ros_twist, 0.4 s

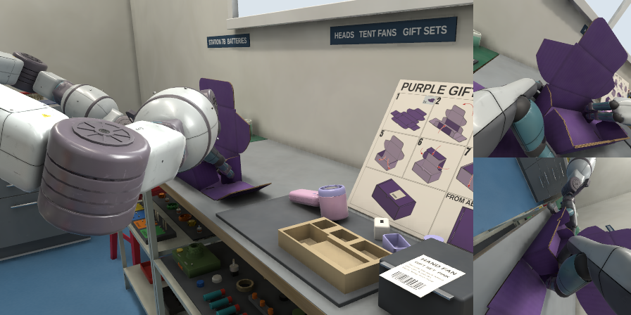R 758 -101 38, 60 -1 -80, 2 100 0, 0, tips 21 47 153, 29 65 154, 6 65 153. L 729 82 24, 3 -88 -47, -100 -1 -5, 119, tips 19 45 129, 30 -148 141, 6 -131 153. Base. Camera 283 -1086 368, 44 86 -26, 88 -47 -6

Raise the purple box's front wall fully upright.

right_twist: {linear: {x: 0.000, y: 0.000, z: 0.000}, angular: {x: 0.00, y: 0.00, z: 0.00}}
right_gripper: {position: 0.000}
right_thumb: {thumb_x: 0.000, thumb_y: 0.000, thumb_z: 0.000}
right_index: {index_x: 0.000, index_y: 0.000, index_z: 0.000}
right_middle: {middle_x: 0.000, middle_y: 0.000, middle_z: 0.000}
left_twist: {linear: {x: 0.004, y: 0.003, z: 0.008}, angular: {x: 0.00, y: 0.02, z: 0.02}}
left_gripper: {position: 0.119}
left_thumb: {thumb_x: 0.000, thumb_y: -0.001, thumb_z: 0.001}
left_index: {index_x: 0.000, index_y: 0.002, index_z: 0.002}
left_middle: {middle_x: 0.000, middle_y: 0.000, middle_z: 0.000}
cmd_vel: {linear: {x: 0.000, y: 0.000}, angular: {z: 0.000}}
